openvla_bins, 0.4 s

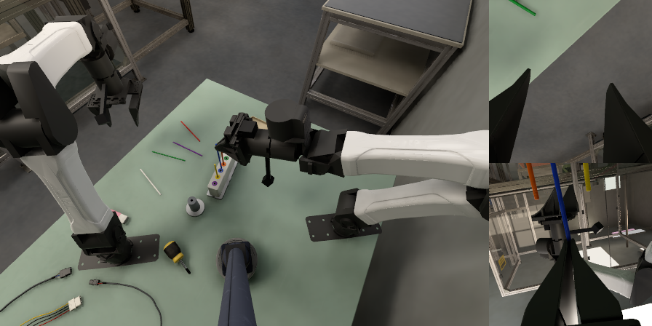R -60 -36 556, -91 -16 39, -34 82 -46, 3. L -357 -118 675, -4 50 86, -100 3 -6, 75. Camera 630, 0 -52 -85

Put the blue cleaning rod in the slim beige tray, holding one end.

131 106 118 121 164 119 0 128 128 128 128 128 128 255
